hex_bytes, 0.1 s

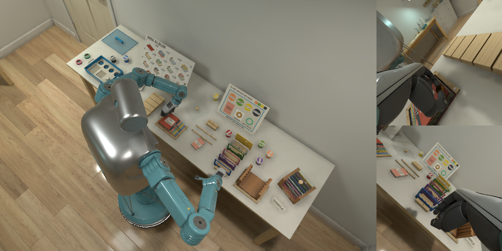R 172 1466 487, 0 100 0, 61 0 79, 11, tips 15 33 125, 22 60 126, 4 60 125. L -119 1609 981, 0 100 0, 83 0 56, 5, tips 18 -33 106, 18 -60 108, 6 -44 63. Base. Camera 2438, 1 87 49, 100 -1 0

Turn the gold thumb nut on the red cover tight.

800800800800800800E138008008008008008008008008007FF7FC80B80F7F98A9FFF800800800800800800800800800800800800
